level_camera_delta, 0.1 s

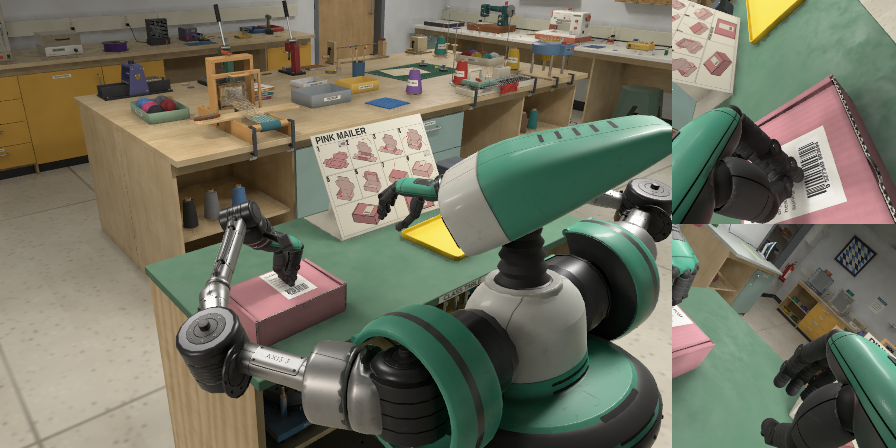R 128 554 1196, -39 90 22, -79 -45 42, 30, tips 15 24 125, 21 70 125, 4 70 125, -13 70 121, -27 72 109. L -101 650 1090, 0 100 8, -65 6 -76, 0, tips 13 -47 120, 23 -47 125, 3 -51 125, -12 -51 122, -27 -53 109. Base. Camera 734, 0 43 90, 100 0 0

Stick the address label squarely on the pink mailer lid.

R515496516498495497501t500500500m500499500r500499500l500500500 L500489499500500500500t500503501i501497501m500500500l500500500 B500500500
